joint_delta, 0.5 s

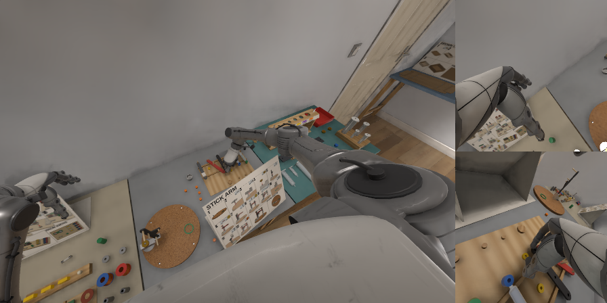R joints 46 35 -67 54 108 -69 -109, 573 -258 33, 0 0 -100, -48 87 0, 12, tips 16 31 122, 18 71 123, 7 47 80, -11 43 71. L joints 8 38 -2 139 31 -102 31, 501 356 376, 0 0 -100, -100 0 0, 104, tips 9 10 133, 25 -112 135, 6 -113 135, -11 -113 131. Torso joints 940. Base. Head -24 52. Camera 124 -30 851, 56 -25 -79, -41 -91 0

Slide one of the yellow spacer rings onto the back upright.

R498453510410493492458499t500500500i500500500m500500500r500500500 B500500500
